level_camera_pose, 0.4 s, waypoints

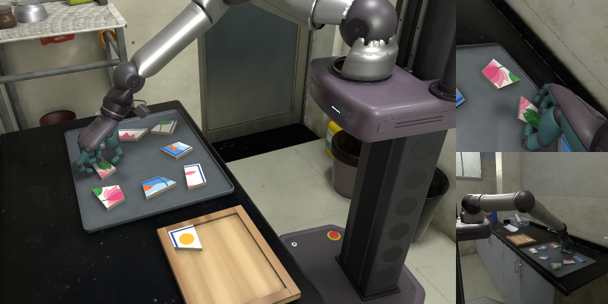R -316 617 842, 0 100 0, -77 0 -64, 30, tips 16 16 107, 16 78 107, 6 44 74, -10 40 66, -22 39 59. Base. Camera 623, 0 56 83, 100 1 0
R421654461500600500423500436030t500500500i500500500m500500500r500500500l500500500 B500500500

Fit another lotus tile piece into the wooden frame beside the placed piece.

R421655461500600500423500436028t500502500i500498500r499500500
